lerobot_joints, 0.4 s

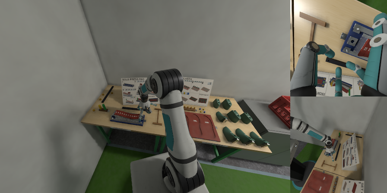R joints -5 35 104 -5 43 -25, 582 34 889, -3 -6 -100, 83 56 -6, 42, tips 0 -29 132, 112 -36 130, 17 23 133, -17 24 133, -112 -36 130. Torso joints 683. Base. Camera 23 169 1634, 70 -16 -69, -23 -97 0
{"j1.pos": -5.3, "j2.pos": 34.6, "j3.pos": 104.0, "j4.pos": -5.0, "j5.pos": 43.3, "j6.pos": -25.0, "grip.pos": 27, "thumb_x.pos": 0.0, "thumb_y.pos": -29.2, "thumb_z.pos": 132.4, "index_x.pos": 111.7, "index_y.pos": -36.0, "index_z.pos": 129.9, "middle_x.pos": 17.1, "middle_y.pos": 23.0, "middle_z.pos": 132.8, "ring_x.pos": -17.1, "ring_y.pos": 23.6, "ring_z.pos": 132.8, "little_x.pos": -112.0, "little_y.pos": -36.4, "little_z.pos": 129.7, "t1.pos": 683.2, "forward.pos": 0.0, "left.pos": 0.0, "turn_left.pos": 0.0}

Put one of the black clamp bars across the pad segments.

{"j1.pos": -10.6, "j2.pos": 44.6, "j3.pos": 85.9, "j4.pos": -1.4, "j5.pos": 50.2, "j6.pos": 11.1, "grip.pos": 27, "thumb_x.pos": 0.0, "thumb_y.pos": -28.8, "thumb_z.pos": 133.2, "index_x.pos": 112.0, "index_y.pos": -36.0, "index_z.pos": 129.7, "middle_x.pos": 17.4, "middle_y.pos": 23.4, "middle_z.pos": 133.0, "ring_x.pos": -17.3, "ring_y.pos": 24.1, "ring_z.pos": 133.0, "little_x.pos": -112.8, "little_y.pos": -36.7, "little_z.pos": 128.9, "t1.pos": 683.2, "forward.pos": 0.0, "left.pos": 0.0, "turn_left.pos": 0.0}
